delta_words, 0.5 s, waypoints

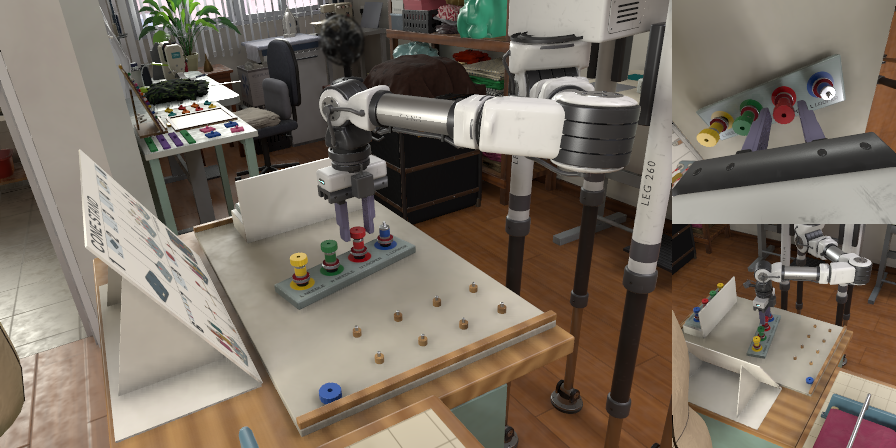R -5 418 834, 0 100 0, 88 0 47, 38. Base. Camera 501, -4 44 90, 99 10 0

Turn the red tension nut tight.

R right 0 tipaway 1 ccw 64 B500500500
